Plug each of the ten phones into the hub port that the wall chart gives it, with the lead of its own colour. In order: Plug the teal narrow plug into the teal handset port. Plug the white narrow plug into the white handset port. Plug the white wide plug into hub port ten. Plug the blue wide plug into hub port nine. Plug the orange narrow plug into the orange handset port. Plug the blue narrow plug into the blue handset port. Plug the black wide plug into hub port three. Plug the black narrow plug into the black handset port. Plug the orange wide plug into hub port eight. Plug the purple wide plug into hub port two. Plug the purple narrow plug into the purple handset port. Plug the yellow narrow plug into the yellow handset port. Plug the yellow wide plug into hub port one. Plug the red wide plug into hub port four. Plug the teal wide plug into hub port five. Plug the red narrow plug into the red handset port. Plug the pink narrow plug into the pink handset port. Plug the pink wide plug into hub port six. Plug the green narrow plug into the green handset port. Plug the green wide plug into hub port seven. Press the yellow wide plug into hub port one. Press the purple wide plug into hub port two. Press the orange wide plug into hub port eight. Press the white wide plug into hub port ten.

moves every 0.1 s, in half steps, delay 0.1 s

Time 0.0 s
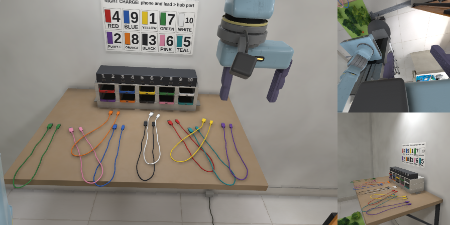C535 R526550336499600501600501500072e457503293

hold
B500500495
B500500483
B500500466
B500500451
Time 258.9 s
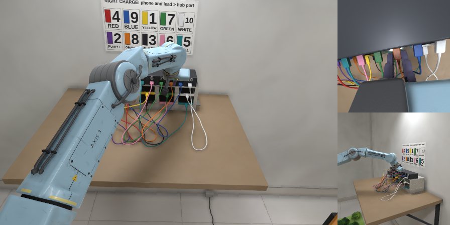C535 R507616475499583555600501500015e471566374

hold
hold
hold
R500496497
R500496500500500500510
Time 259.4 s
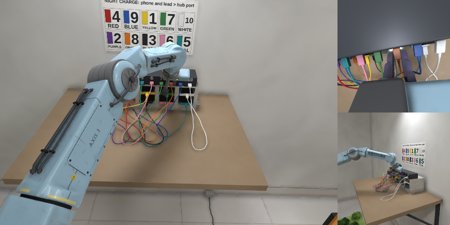C535 R507616475499583556600501500015e470566374

R500498500500500500508
hold
hold
R501500498
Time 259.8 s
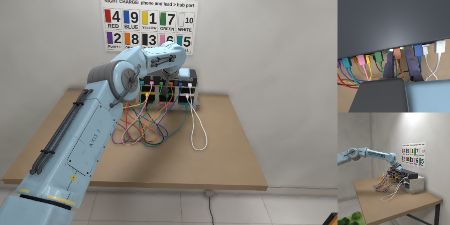C535 R507616475499583556600501500023e471566374

R498490493
R499478484
R508466473502500501500
R525464461504500501493
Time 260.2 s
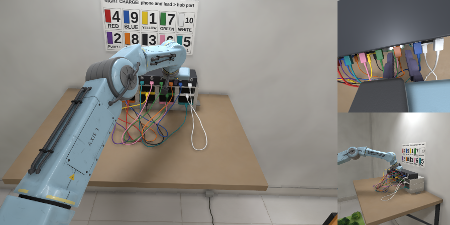C535 R506613473499583556600501500023e470563373

R548470451507500500500
R565482449510500500500
R573490458510500500500
R569494470510500500500
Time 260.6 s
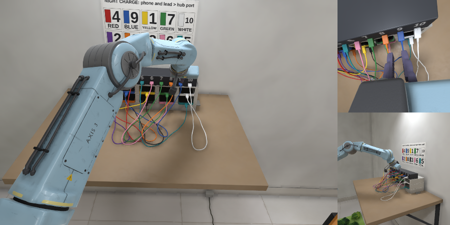C535 R515607464499580560600502500016e474551365

R550508491
R530524510503500500500
R514528518503500500500
R505518514
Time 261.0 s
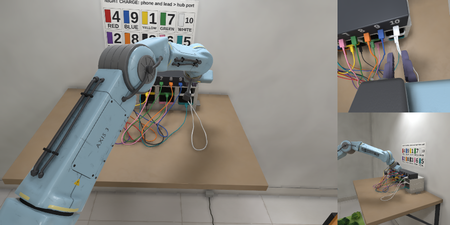C535 R527609461499577564600501500016e482552363

R500508507
hold
hold
hold
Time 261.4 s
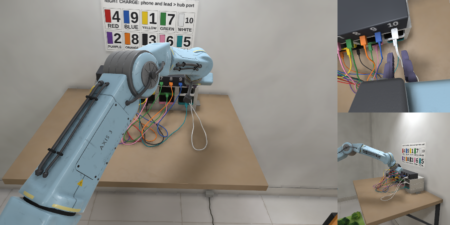C535 R527611463499576565600501500016e483555364

hold
R501508506
R500516513
R500524520
R500524523
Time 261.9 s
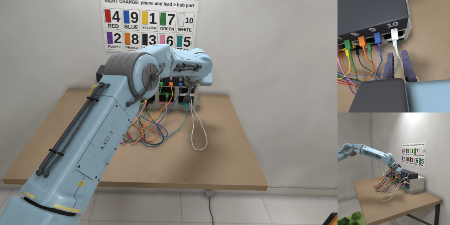C535 R527613464499576565600501500016e483557365

R500522520
R500516513500500500493
R503508510
R507500508
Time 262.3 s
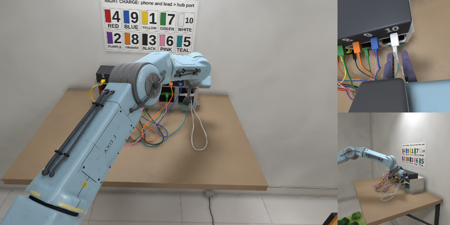C535 R527618468499576565600501500013e484564368

R506500505
R503500502
R500500507
R500500513
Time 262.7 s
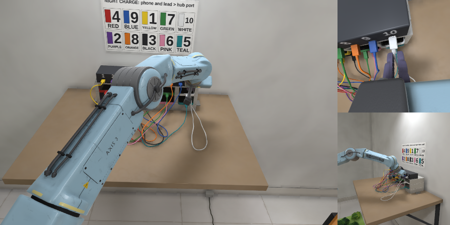C535 R528618469499576565600501500008e485566369

R501500516
R501500516
R498500516502500501497
hold
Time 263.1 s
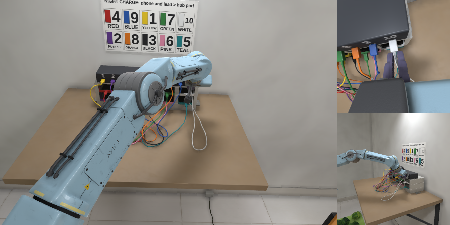C535 R529617471499577564600501500008e486570370

hold
hold
hold
hold
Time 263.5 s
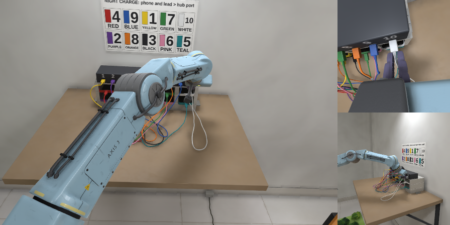C535 R529617471499577564600502500008e486571370

hold
hold
R496504502
R496504489503498500508
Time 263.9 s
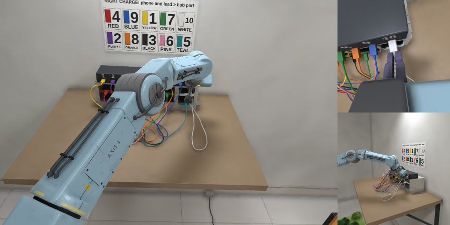C535 R529617471499577564600502499004e486571370

R492504484e485470493
R492498484e484474495
R494488485e489472491
R497476480e494464485
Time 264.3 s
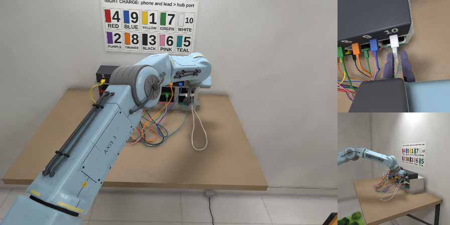C535 R527618469498576565600502500014e484565369

R501468473
R499466472498502499540
R489472481497508500540
R472482494495518504540
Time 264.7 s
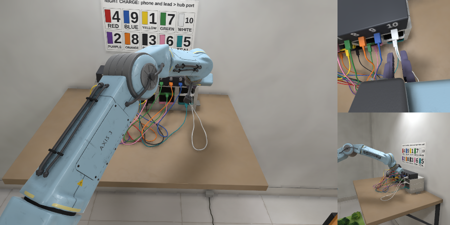C535 R527612463499576565600501500014e482556365

R450490499492532507540
R432488500491544508539
R422486500490550510500
R419486501490554513500
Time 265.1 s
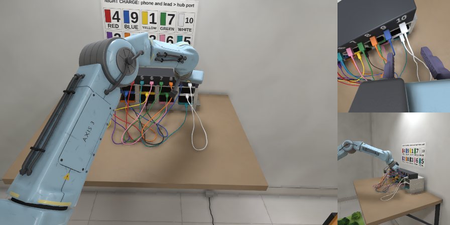C535 R517608462509580560597506477061e468550366

R416486498492554514500
R414488500492554514500
R417488507493554515500
R417488517495552516500
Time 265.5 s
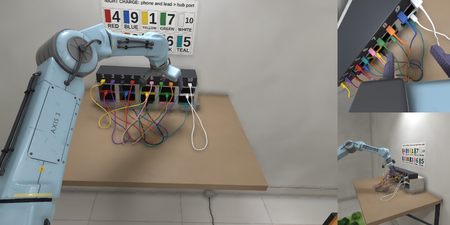C535 R500605462523585548580512441072e446550369

R423490524497546513500
R439494526499538512500
R456498521498526509500
R475498513501516506500
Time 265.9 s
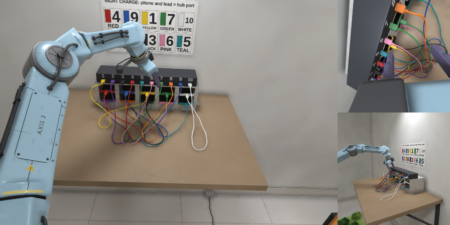C535 R484603466528589537553518417072e436559373

R490498507500508503500
hold
hold
hold
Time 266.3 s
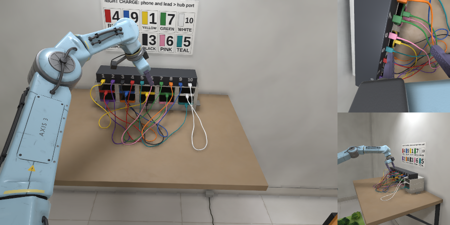C535 R480603468529590534545519413072e436562375

hold
R501498486499496502500
R501492466496490502500
R501482440493482502500e470440464
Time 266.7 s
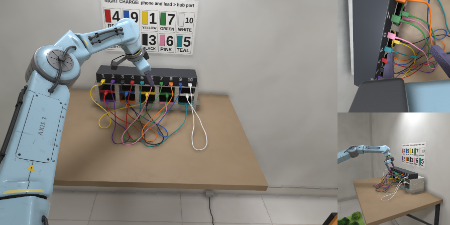C535 R480603466527590534547518414072e436561374

R499480419490476503500
R501478407488472503500
R500476402485472503500
R500476404483472502500
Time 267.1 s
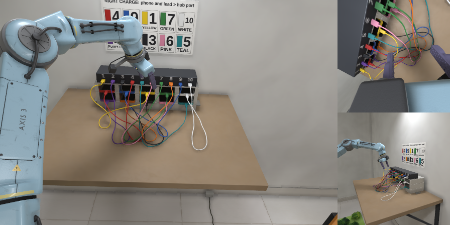C535 R480598448519593532563514423072e430545364

R499476403484472501500
R502476403486472502500
R502476403486472502500e506440434
R500476404486472499500
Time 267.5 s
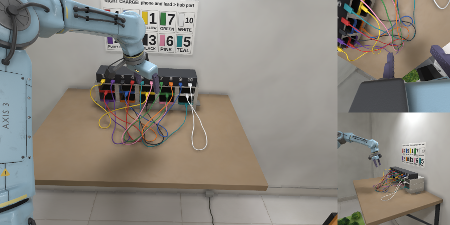C535 R480593427511596526577508437072e431528349

R498476405484474498500
R500478414487476497500
R501482430488480499500
R499486452491486498500
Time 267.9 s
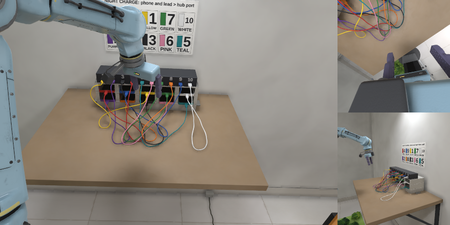C535 R479588408508598519588502453072e432517334

R500492470496492499500
R500496487497496500500
hold
R502500501
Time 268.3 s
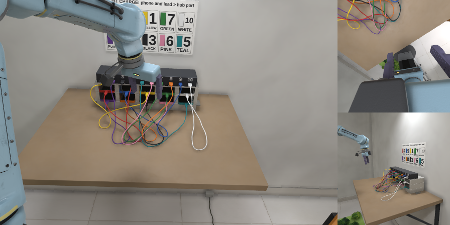C535 R479587402508598516591500458072e434513328

hold
hold
hold
hold
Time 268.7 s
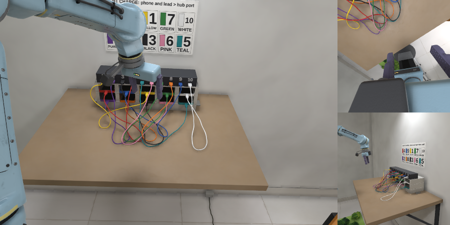C535 R479587402508598516591500458072e434513328

hold
hold
hold
hold
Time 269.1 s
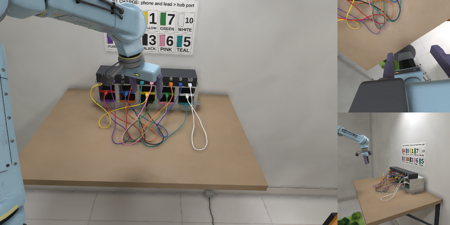C535 R479587402508598516591500458072e434513328

hold
hold
hold
hold
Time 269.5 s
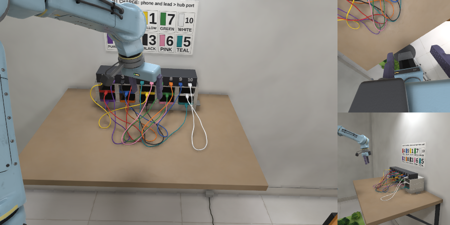C535 R479587402508598516591500458072e434513328

done
